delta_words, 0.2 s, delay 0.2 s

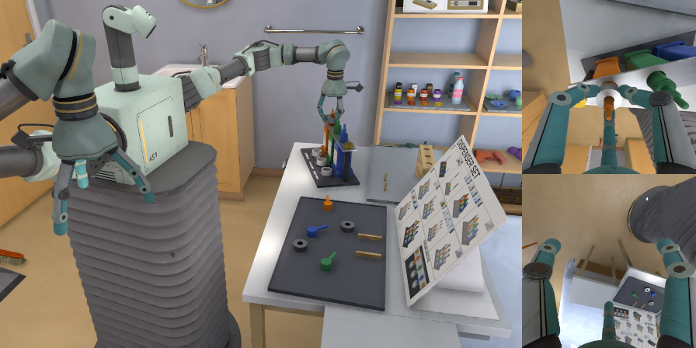R -278 362 601, 0 100 0, 38 0 93, 142, tips 0 -82 147, 71 41 147, -71 41 147. L 256 570 1512, 0 100 0, 39 0 -92, 32, tips 0 24 146, 21 -12 146, -21 -12 146. Base. Camera 1537, -1 47 88, 100 2 0

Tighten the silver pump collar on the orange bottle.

R right 0t500500500 L right 0 cw 21 close 15t500480490i476518485m528513484 B500500500
